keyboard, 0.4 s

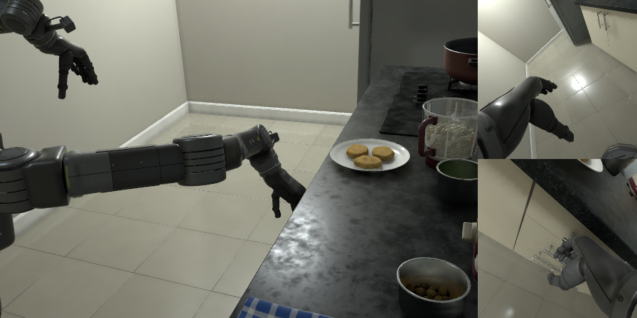R 80 696 1118, -13 99 6, 91 14 -39, 37, tips 15 21 125, 21 73 125, 4 73 125, -13 73 122, -28 75 109. L -420 339 1198, 0 100 0, -39 0 -92, 96, tips 15 12 123, 21 -106 124, 4 -106 125, -13 -107 122, -28 -104 102. Camera 715, -3 42 90, 100 7 0

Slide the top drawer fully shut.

R> a14 r2 w6 z18 thumb 0 -11 0 index 0 11 0 middle 1 13 0 ring 0 11 0 little 0 11 0
